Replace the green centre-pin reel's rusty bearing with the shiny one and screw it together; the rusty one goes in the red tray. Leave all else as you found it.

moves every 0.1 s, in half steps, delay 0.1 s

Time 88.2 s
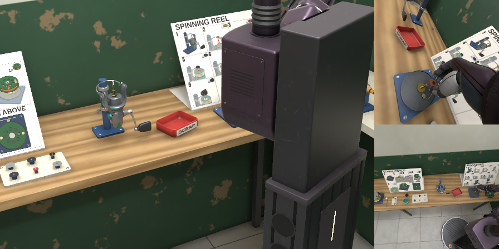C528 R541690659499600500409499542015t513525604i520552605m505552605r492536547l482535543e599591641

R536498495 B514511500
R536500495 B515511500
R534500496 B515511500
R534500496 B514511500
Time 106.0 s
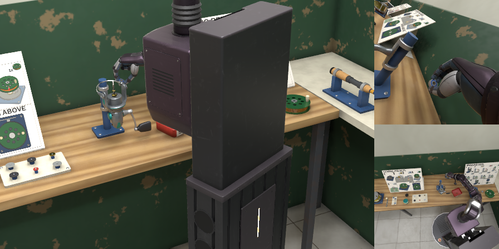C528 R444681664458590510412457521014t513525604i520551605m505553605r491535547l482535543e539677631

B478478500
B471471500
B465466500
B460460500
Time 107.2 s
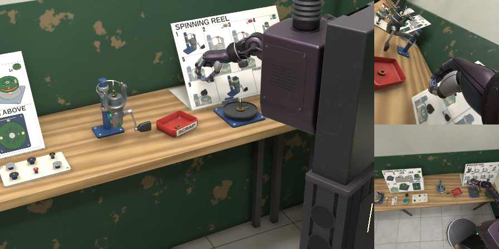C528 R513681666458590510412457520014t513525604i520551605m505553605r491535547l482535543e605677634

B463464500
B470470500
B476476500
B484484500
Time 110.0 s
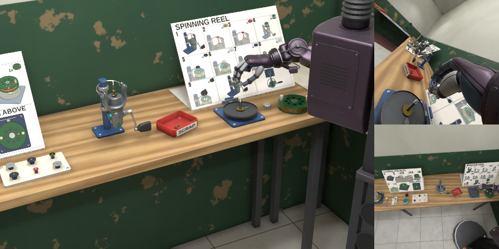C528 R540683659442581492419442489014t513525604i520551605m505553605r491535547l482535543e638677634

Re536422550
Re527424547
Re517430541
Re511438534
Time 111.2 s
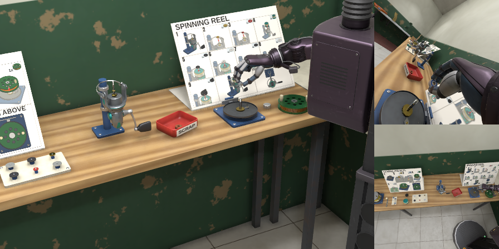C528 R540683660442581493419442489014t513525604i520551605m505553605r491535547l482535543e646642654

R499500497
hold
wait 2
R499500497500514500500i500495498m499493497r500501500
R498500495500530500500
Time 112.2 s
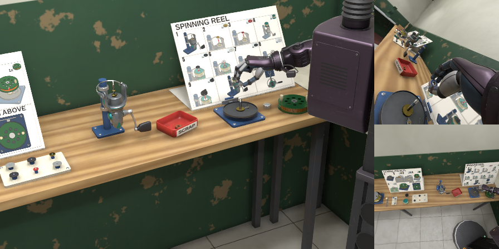C528 R540683659442581506419442509014t513525604i521551605m504552605r491536547l482535543e646637655

R497506497498534489500
R496510499493526478500
R496512499488516470500
R494514498488508465500
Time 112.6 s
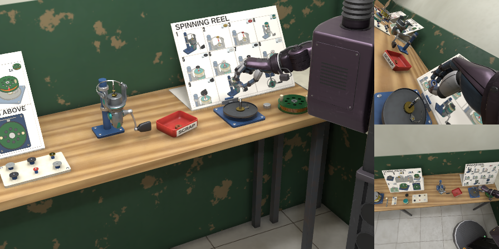C528 R540684660451585517420448529014t513525604i521551605m504552605r491536547l482535543e643635657

R494514500486504463500
R494514500485504462500
R496514500485506462500
R496514499486506465500
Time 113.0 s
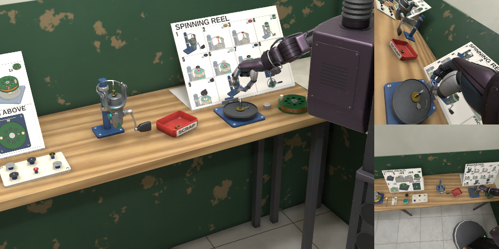C528 R540688660474596510411473537014t513525604i521551605m504552605r491536547l482535543e634630660

R496514499487504467500
R496512499489504472500
R496506499494502483500
hold
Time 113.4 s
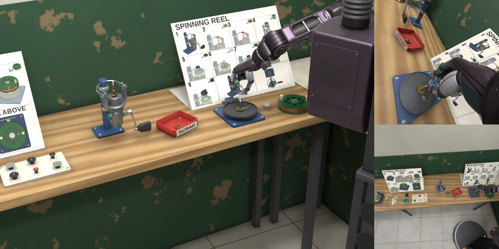C528 R540691660497600501409497541014t513525604i521551605m504552605r491536547l482535543e625626662

hold
hold
hold
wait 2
R500510496
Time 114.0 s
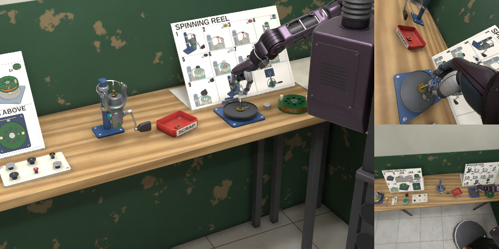C528 R540691660500600500409500541014t513525604i521551605m504552605r491536547l482535543e624625662

R498518495
R498520495
R497514497
R499512497
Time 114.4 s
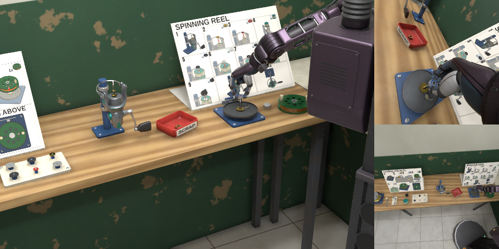C528 R540695659500600500409500541014t513525604i521551605m504552605r491536547l482535543e623627662

R501510498
hold
hold
hold
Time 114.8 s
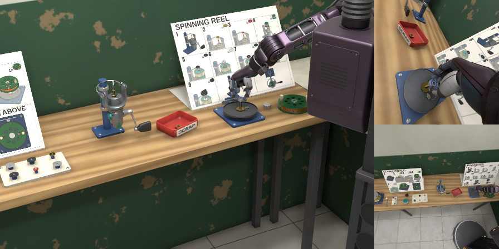C528 R540696659500600500409500541014t513525604i521551605m504552605r491536547l482535543e623628662

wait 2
R499510497
R499520497
R499526497
R501526498
R501524498
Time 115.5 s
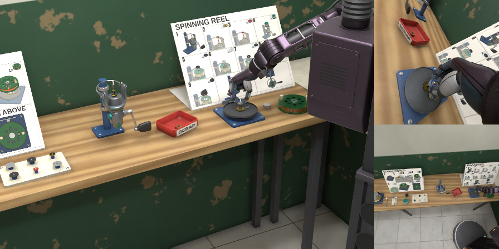C528 R540700659500600500409500541014t513525604i521551605m504552605r491536547l482535543e622630662

R501520498
R499512497
hold
hold
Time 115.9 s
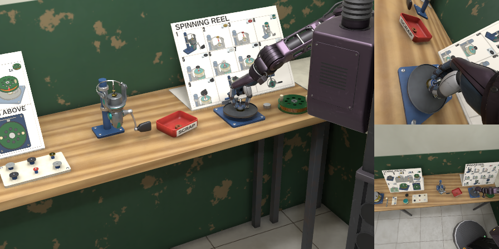C528 R540704659500600500409500541014t513525604i521551605m504552605r491536547l482535543e621632662

hold
Rt500506499i499498500m500497499
Rt501500500i500499500m500499500
Rt500498500i500502500m500502500
Rt500496500i500504500m500504500
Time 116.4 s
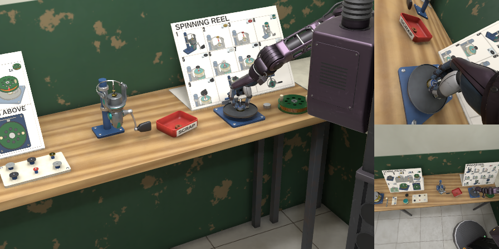C528 R540704659500600500409500541015t513524604i521552605m504553605r491536547l482535543e621632662

Rt500493500i500510500m500509500r500500501l500500501
Rr500500503l500499503
Rt500497500i499505500m501505500r500498505
Rm501501500r500499503l501498503
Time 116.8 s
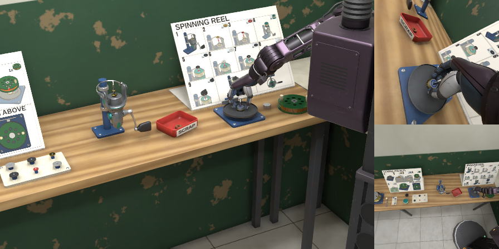C528 R540704659500600500409500541030t513518604i521560605m504560605r491536548l482534544e621632662

R501490498r500498503l501499503e499488502
R501470498r500499503l501499502
R504446500
R515426501499498502500r500500502l500500501
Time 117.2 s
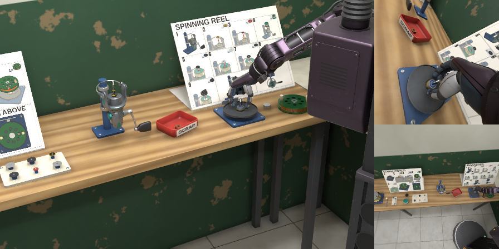C528 R540702659500600500409500541032t513517604i520561605m505561605r492534553l482532548e622630662

R540434507500494504500l500500501
R576464514503488510500r500500501
R601494521504486512500l500500501
R611508523505484515500
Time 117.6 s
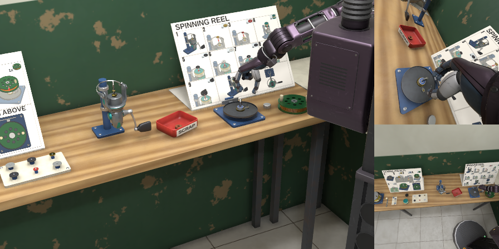C528 R548690661496600501407496537031t513517604i520561605m505561605r492534555l482532549e634624661

R611510523503484514500
R609512522503484514500
R601512521503486514500
R583510519503488510500
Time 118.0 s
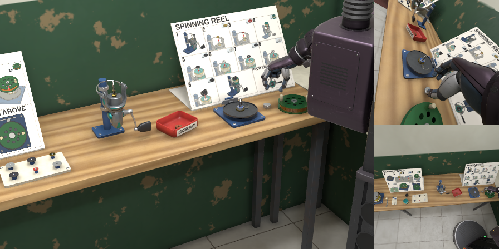C528 R570692666486599502405486527031t513517604i520561605m505561605r492534555l482532550e659624650

R575508518503488508500
R569508516503488508500
R575508518503488510500
R565506514503490510500e539522455
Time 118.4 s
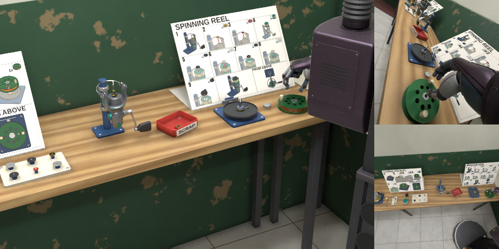C528 R587694670479598503404479519031t513517604i520561605m505561605r492534555l482532550e670624641

R548504510503492510500e529528464
R526502504502494505500
R513502501
R503500499500498500500
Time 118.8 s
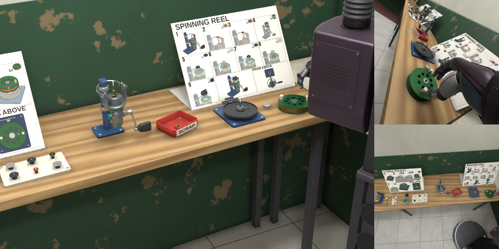C528 R597695673472596504405472513031t513517604i520561605m505561605r492534555l482532550e676628634

hold
hold
hold
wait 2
R497512501500498500500t500502500i500499500m500499500
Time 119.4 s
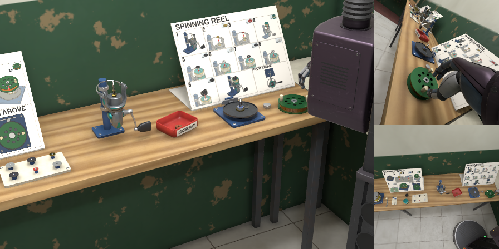C528 R598695673472596503405472512031t513517604i520561605m505561605r492534555l482532550e677628634

R497526501501494498500t500506499i500497499m500497499r500500499l500501499
R497536501501494498500t500502500i500499500m500499500r500500501l500501500
R496538499t500505499i500498500m500497499r500500499e481502521
R496532499500498500500t500500501i500501500m500500501r500500501e481494523
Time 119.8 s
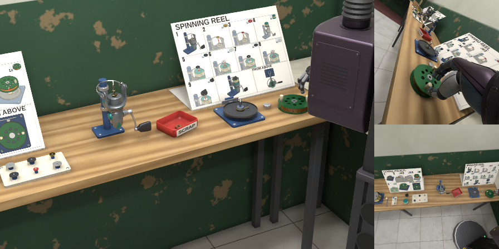C528 R598701673473596502404473509026t513521604i520559605m505560605r492534555l482533550e675629636

R498524499t500505500i500498500m500497500r500500499l501500499e481488521
Rt499500500i500499500m500499500r500500501l501500500
R500504500t500505499i500496500m500497499r500500499l500500499
Rt500497500i500499500m500500501r500500501l500500501
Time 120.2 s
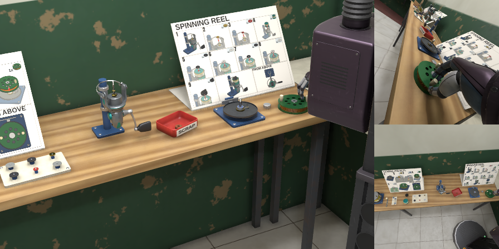C528 R597705673473596502404473508022t513524604i520558605m505557605r492534555l482533549e671628640

Rm500501500
hold
R499498497t500503500i500496500m500495500
Rm500496500
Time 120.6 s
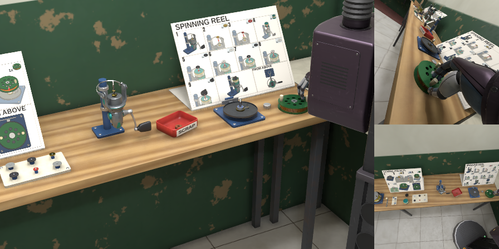C528 R598705673473596502404473508023t513521604i520557605m505558605r492534556l482533550e671628640

Ri500496500m500496500
Rt500503500i500496500m500495500
Rt500503500i500496500
Ri500496500m500495500
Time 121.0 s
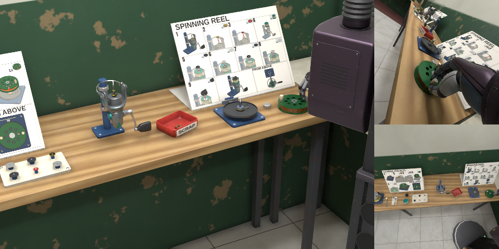C528 R598705673473596502404473508013t513526604i520551605m505551605r492534556l482533550e671628640

Rt500503500m500495500
Rt500503500i500501500m500495500
Rt500503500m500495500
Ri499497499m500499499r500500499
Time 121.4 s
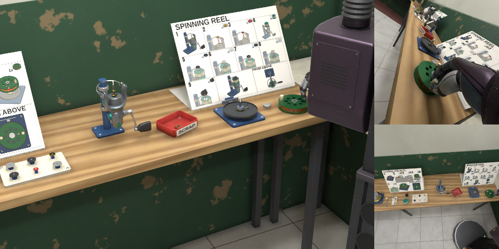C528 R598705673473596502404473508007t513529604i520550605m505546606r492534556l482533550e671628640

Rt500507498i499494499m500497498r500500498l500500498
Rt501509496i499493498m500497497r500500497
R498492499i499495499l501500498
R498482499t501510497i499494498m499496498r500500498l501500498
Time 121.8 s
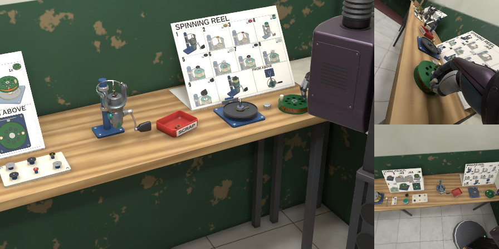C528 R598705673473596502404473508004t513530604i520549605m506545604r492534554l482533549e671628640

R499468497i499493498r500500498
R499456497m500498500r500500498l500500498
R499444497i498491497r500500498l500500498
R498438499t502509497i498490497m500497499r500500498
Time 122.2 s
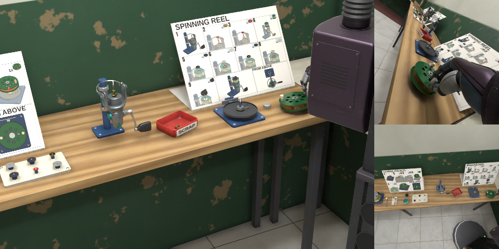C528 R598698673473596502404473508001t512532603i521550606m505542604r492533551l482533546e674626637

R489440496t502510497i497489496m500496498r500500498l500500498
R474448490t503511496r500501498
R456464485i497488496m500496498l500501498
R443482482m499497499r500501499
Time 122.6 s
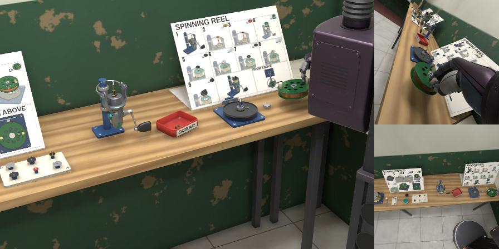C528 R595687672473596502404473508000t512532603i520550606m505540603r492534549l482533544e676624635

R435494480m499498499r500501499
R433498479
R433498479
R434498477
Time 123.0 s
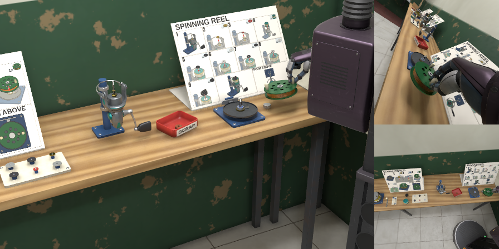C528 R582686669473596502404473508000t512532603i520550606m504540603r492535548l482534543e671622641

R434498477t504511496r499501499l500501500
R434498477
R434498477
R436500478
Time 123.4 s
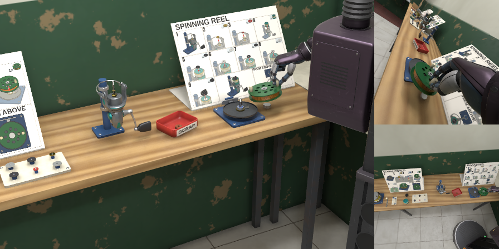C528 R569686664473596502404473508000t512532603i520550606m504540603r491536547l482535543e663624647

R436500478
R436498478
R438500478t503515495i499491496
R438508483
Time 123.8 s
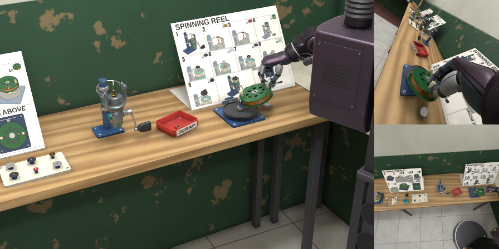C528 R559685661473596503404473509006t510521605i519543604m504538602r491536547l482535543e654625653

R448514491t506521496i501502501m501503502
R461516496t510527497i501504502r500500501l501499501
R473516498r500499502l501499502
Rr500499503
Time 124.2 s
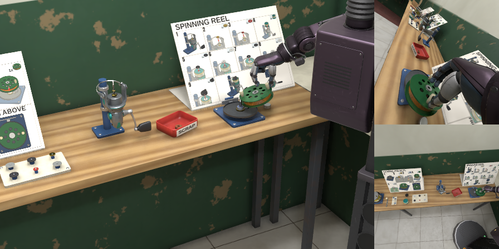C528 R553685659475597503404475509031t500498603i519543604m505540604r491536548l482535543e648627656

Rl500499502
hold
hold
hold
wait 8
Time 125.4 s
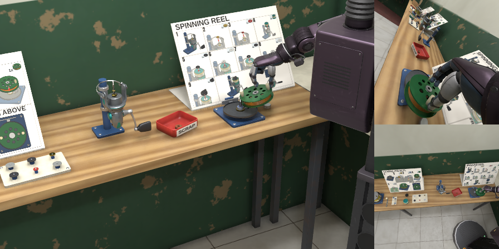C528 R553685659475597503404475509033t500496603i520543604m505541604r491535550l482534546e648627656

hold
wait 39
R485510499
R485508499499500504500
R487506499
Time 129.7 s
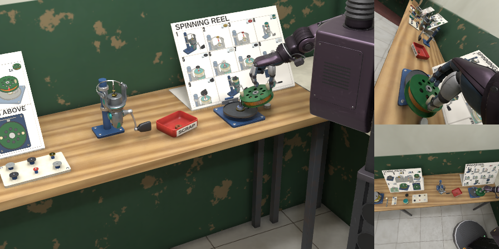C528 R553685659475597503404475509033t500497603i520543604m505541604r491535550l482534546e648627656

R487506499
R489506500499498504500
R492506499
R492506499499498502500
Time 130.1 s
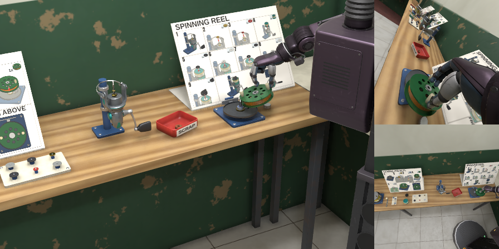C528 R554684659476597503403476509031t502499604i520543604m505541604r491535550l482534546e648627656

R492506499
R489506500499500502500
R491506501
hold
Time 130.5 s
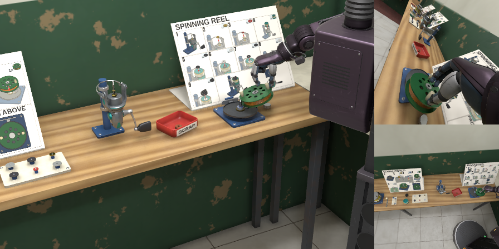C528 R554684659478597504403477510026t504503605i520543604m505541604r491535550l482534546e649626655

R492508499499498502500
hold
R491508501499498502500
R491508501
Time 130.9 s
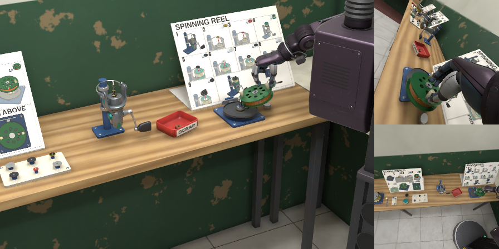C528 R555684659479598504403478509024t504506605i520543604m505541604r491535550l482534546e649626655

R491508501499498502500
R491508501
R491508501498500499500
R492508499
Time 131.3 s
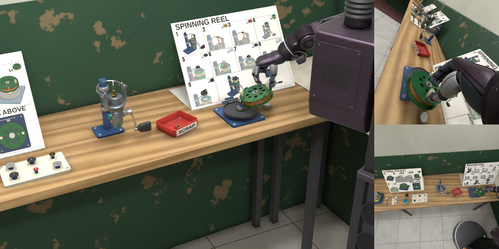C528 R556684659479598504403479509022t505508606i520543604m505541604r491535550l482534546e650626655

R492508499
R494508500499498502500
hold
R493508502500498500500
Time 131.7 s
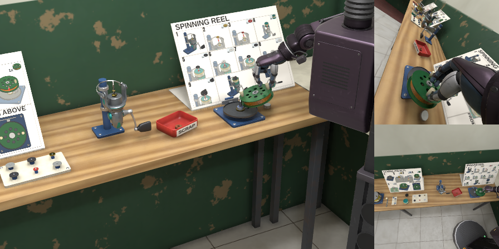C528 R556685659481598503402480509019t506510606i520543604m505541604r491535550l482534546e650626655

R494510500
hold
hold
hold
hold
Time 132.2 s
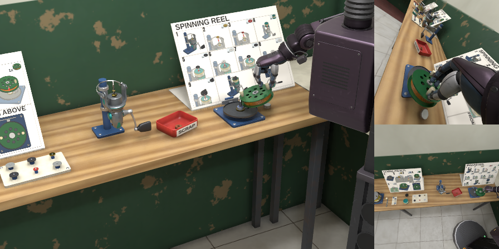C528 R557685659481598503402481508018t507512606i520543604m505541604r491535550l482534546e650626655

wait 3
R492506499498500499500
R494508500499500497500
R494508500499500497500
R494508500499500497500
R496506500
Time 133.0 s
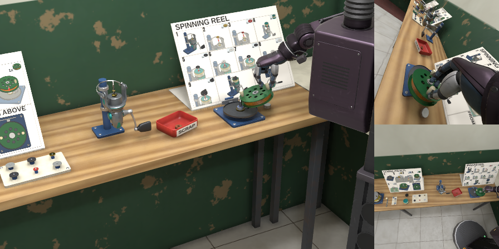C528 R557685659484599503402483509016t507513606i520543604m505541604r491535550l482534546e650626655

R496506500499498497500
R496506499499498497500
R496506499499500497500
R496506499499500497500
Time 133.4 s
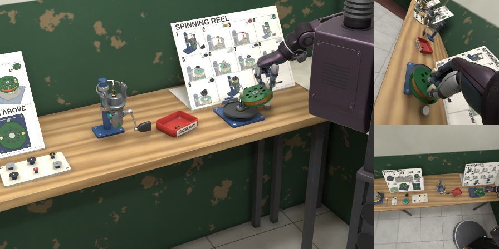C528 R558685659486599503401486508013t508517606i520543604m505541604r491535550l482534546e650625655

R496506500500500496500
R496506500
R496506499499500497500
R498506499499500497500t505519496
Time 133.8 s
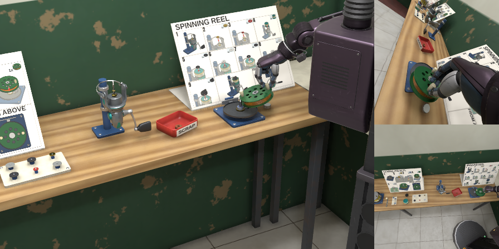C528 R558686659489599503401489509010t509519606i520543604m505541604r491535550l482534546e649625655

R498504499500500496500t504519496i499499500m500499500
R498504499500500496500t504520495i499498499m500499499r500500499l500501499
R498504499500498496500t504519495m500498499r500501499
R498506499t504520494i500497498m499498498r500501498
